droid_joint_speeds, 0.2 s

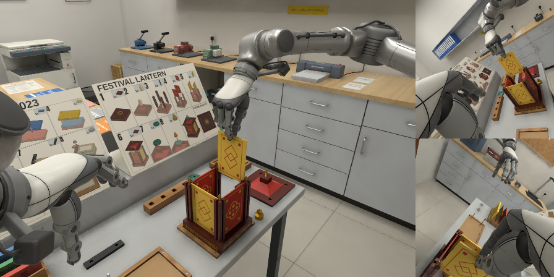R joints 87 56 -68 109 114 -55 -23, 586 -33 276, 0 5 -100, -2 100 5, 0, tips 18 45 134, 18 58 135, 7 49 68, -11 47 60. L joints 44 106 -38 119 146 -41 -48, 522 352 304, 17 -29 -94, -48 81 -34, 104, tips 9 10 133, 25 -112 135, 6 -113 135, -11 -113 131. Torso joints 702. Base. Camera 187 463 584, 63 -64 -45, -72 -69 -2

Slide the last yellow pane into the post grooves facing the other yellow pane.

[-0.10, -0.07, -0.09, 0.01, -0.12, 0.05, -0.04, 1.00, 0.000, 0.005, 0.000, 0.000, 0.000, 0.000, 0.000, 0.000, 0.000, 0.000, 0.000, 0.000, 0.00, 0.00, 0.00, 0.00, 0.00, 0.00, 0.00, 0.00, 0.000, 0.000, 0.000, 0.000, 0.000, 0.000, 0.000, 0.000, 0.000, 0.000, 0.000, 0.000, 0.001, 0.000, 0.000, 0.00]
